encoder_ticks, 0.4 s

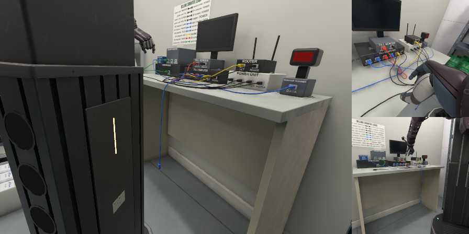R joints 79 25 125 114 -83 -22 64, 36 -548 997, -8 -49 -87, -99 14 1, 23, tips 12 15 104, 12 65 105, 5 36 62, -8 34 56, -18 32 49. Torso joints 815. Base. Camera -382 261 939, 28 -91 -31, -95 -31 6
2944,2331,3475,3349,1107,1800,2771,23,12,15,104,12,65,105,5,36,62,-8,34,56,-18,32,49,815,0,0,2048

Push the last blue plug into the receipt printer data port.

2905,2307,3484,3375,1193,1734,2522,25,12,13,104,13,66,105,5,36,62,-8,33,56,-18,32,50,815,0,0,2048
